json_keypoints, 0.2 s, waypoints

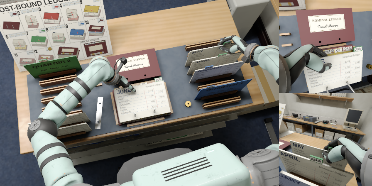R 509 -358 134, 15 61 -78, 99 -9 12, 0, tips 15 44 98, 18 55 106, 4 54 106. L 432 28 76, -58 -65 -49, -52 -16 84, 14, tips 14 -28 103, 18 -57 105, 3 -53 106. Base. Camera 57 90 1132, 32 -8 -95, -21 -98 1
{"right": {"points": [490.8, -430.7, 227.7, 499.3, -356.6, 133.1, 519.1, -358.5, 135.5], "thumb": [15.2, 44.2, 97.9], "index": [17.5, 54.6, 105.8], "middle": [3.7, 54.2, 105.8]}, "left": {"points": [501.8, 106.1, 134.6, 423.5, 25.1, 89.9, 441.2, 30.7, 61.6], "thumb": [13.7, -28.5, 102.9], "index": [17.8, -56.5, 105.1], "middle": [3.4, -53.4, 105.6]}, "base": [0.0, 0.0, 0.000]}

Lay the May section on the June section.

{"right": {"points": [490.3, -430.0, 240.0, 497.4, -356.0, 145.3, 517.2, -357.8, 147.4], "thumb": [17.4, 57.6, 89.2], "index": [17.5, 47.9, 103.8], "middle": [4.3, 47.7, 103.5]}, "left": {"points": [501.1, 102.3, 142.8, 430.5, 27.5, 80.1, 443.1, 32.6, 63.5], "thumb": [13.7, -36.5, 100.9], "index": [17.8, -47.5, 103.1], "middle": [3.4, -48.4, 103.6]}, "base": [-0.1, 0.7, -0.001]}
